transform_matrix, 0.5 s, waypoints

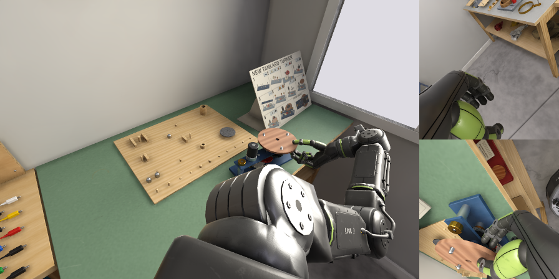R -54 -699 100, 98 -19 -3, -2 8 -100, 23, tips 15 28 125, 24 65 126, 6 66 125, -10 40 66, -21 40 59. L 221 533 284, 1 1 -100, -71 -71 -1, 41, tips 15 -19 124, 21 -75 125, 4 -75 125, -13 -75 121, -28 -76 109. Base. Head -70 40. Camera 46 -80 595, 26 -72 -64, -94 -34 0
right matrix: -0.193 -0.017 0.981 -0.054 -0.978 0.079 -0.191 -0.699 -0.074 -0.997 -0.032 0.100; gripper: 0.023; thumb: 0.015 0.028 0.125; index: 0.024 0.065 0.126; middle: 0.006 0.066 0.125; ring: -0.010 0.040 0.066; little: -0.021 0.040 0.059
left matrix: 0.707 -0.707 0.006 0.221 -0.707 -0.707 0.005 0.533 0.001 -0.008 -1.000 0.284; gripper: 0.041; thumb: 0.015 -0.019 0.124; index: 0.021 -0.075 0.125; middle: 0.004 -0.075 0.125; ring: -0.013 -0.075 0.121; little: -0.028 -0.076 0.109
base: 0.000 0.000 0.000
head: -1.220 0.698

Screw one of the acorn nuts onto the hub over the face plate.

right matrix: -0.192 -0.017 0.981 -0.079 -0.979 0.079 -0.191 -0.694 -0.074 -0.997 -0.032 0.106; index: 0.024 0.066 0.126; little: -0.021 0.039 0.059
left matrix: 0.707 -0.707 0.006 0.221 -0.707 -0.707 0.005 0.533 0.001 -0.007 -1.000 0.284; gripper: 0.040; ring: -0.012 -0.075 0.121; little: -0.028 -0.077 0.109
